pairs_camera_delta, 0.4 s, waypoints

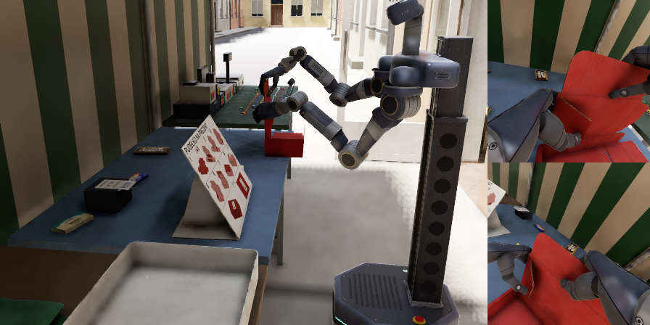R 106 -307 2027, -16 99 6, -97 -15 -20, 0, tips 22 45 123, 19 56 126, 4 52 125, -11 47 120, -27 48 108. L 100 -209 1978, 0 28 96, 99 10 -3, 47, tips 15 -16 125, 21 -78 125, 4 -78 125, -12 -78 122, -27 -80 109. Base. Camera 1398, -1 -95 -31

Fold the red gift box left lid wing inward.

R: position x=+1 y=+6 z=+1 rotation rx=+0.5 ry=+0.5 rz=-0.6 thumb thumb_x=-5 thumb_y=+25 thumb_z=-13 index index_x=+1 index_y=-22 index_z=-10 middle middle_x=+0 middle_y=-6 middle_z=-3 ring ring_x=+0 ring_y=-5 ring_z=-3 little little_x=+0 little_y=+0 little_z=+0 | L: position x=+7 y=+3 z=-11 rotation rx=-3.2 ry=+10.5 rz=-3.8 grip=-3 thumb thumb_x=+0 thumb_y=-2 thumb_z=+0 index index_x=+0 index_y=+0 index_z=+0 middle middle_x=+0 middle_y=+0 middle_z=+0 ring ring_x=+0 ring_y=+0 ring_z=+0 little little_x=+0 little_y=+0 little_z=+0 | base forward=+1 left=+0 turn_left=+0.0
